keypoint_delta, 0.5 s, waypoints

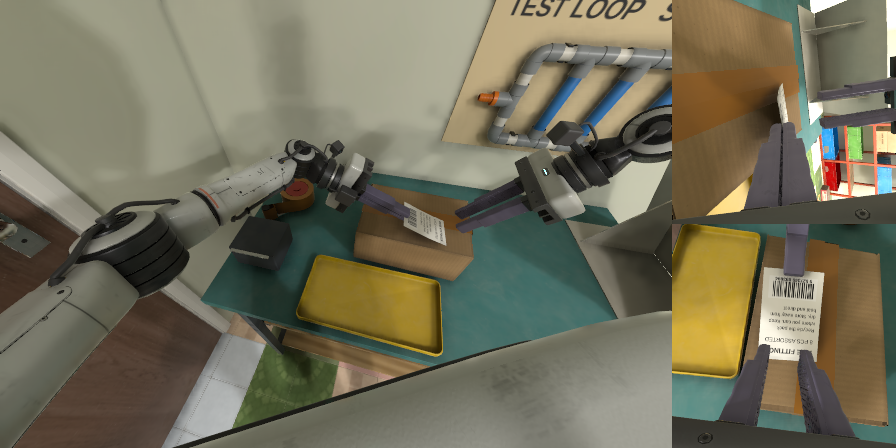R 272 360 313, -55 82 16, 28 0 96, 30. L 152 375 347, 89 42 -19, 41 -91 -9, 0. Base. Head -14 50. Camera 1336, 0 77 64, 100 0 0

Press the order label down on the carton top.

R460537512499499500499499500 L491528502497504502501495501 B500500500
